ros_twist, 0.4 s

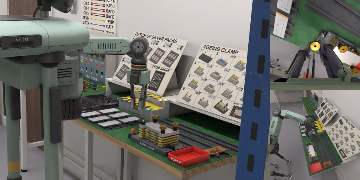R 616 63 929, 1 0 -100, 41 -91 0, 24. Base. Camera -547 -1298 1424, 63 74 -23, 77 -64 4

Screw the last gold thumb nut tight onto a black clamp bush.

twist: {linear: {x: -0.062, y: -0.126, z: 0.024}, angular: {x: 0.00, y: 0.01, z: 1.93}}
gripper: {position: 0.019}
cmd_vel: {linear: {x: 0.000, y: 0.000}, angular: {z: 0.000}}
